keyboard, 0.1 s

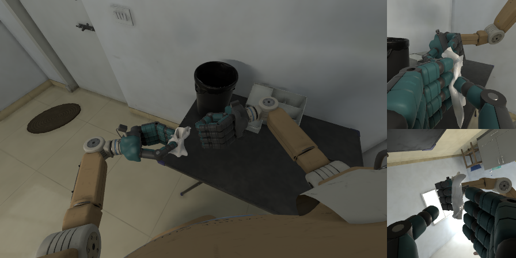R 39 540 385, -95 17 -27, 20 -34 -92, 50, tips 0 -39 180, 43 36 184, 14 36 184, -14 36 184, -43 36 184. L -90 554 342, 99 2 14, 14 -6 -99, 0, tips 0 18 181, 43 -7 184, 14 -7 184, -14 -7 184, -43 -7 184. Camera 1488, 0 81 59, 100 0 0

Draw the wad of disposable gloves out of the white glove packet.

R> a4 f2 s3 k1
